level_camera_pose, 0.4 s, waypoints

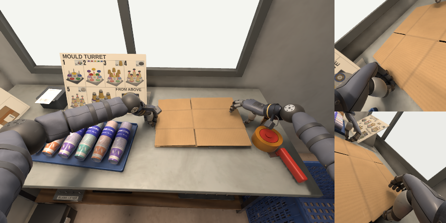R 342 565 520, -23 93 27, -59 -36 73, 65, tips 9 3 123, 21 83 125, 4 84 125, -12 83 122, -28 85 109. L -70 599 498, 8 99 -12, -36 -9 -93, 0, tips 14 -41 124, 21 -49 124, 4 -48 123, -12 -50 121, -28 -53 109. Base. Head 4 46. Camera 1393, 0 72 70, 100 0 0
R586641380477593527441464573065t500500500i500500500m500500500r500500500l500500500 L482650375508599488464491407000t500500500i500500500m500500500r500500500l500500500 B500500500 E500500

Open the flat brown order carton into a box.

R582641380475593527442464573050t517519500m500499500 L483652373509599486463491408000t505468484i499511495m500505497r500498501l500499500
